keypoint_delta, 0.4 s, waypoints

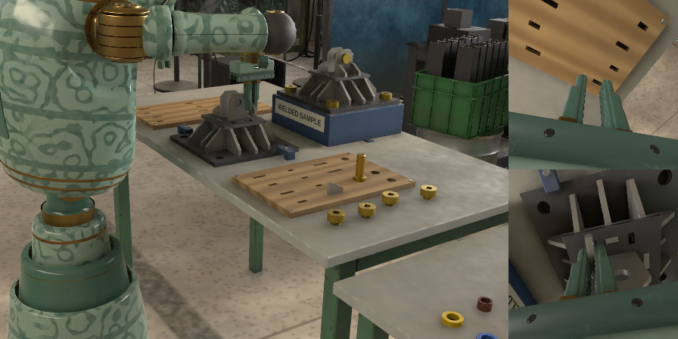R 2 436 1647, 0 100 -1, -84 -1 -54, 7. L -267 391 1951, -1 100 1, -66 0 -75, 18. Base. Camera 1376, 1 35 94, 100 -2 0

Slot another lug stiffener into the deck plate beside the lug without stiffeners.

R499510501494499497506500505 L500500500
